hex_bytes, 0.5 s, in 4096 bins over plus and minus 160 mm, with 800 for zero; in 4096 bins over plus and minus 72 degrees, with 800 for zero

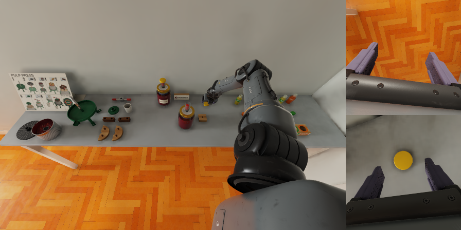R 286 808 727, 6 89 45, 99 0 -13, 80. L -503 722 -239, -7 99 13, 30 -10 95, 94. Base. Head -68 54. Camera 872, 0 81 59, 100 0 0

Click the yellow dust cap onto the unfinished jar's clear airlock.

8037F78CD8008008005BD800800800800800800000800800800800800
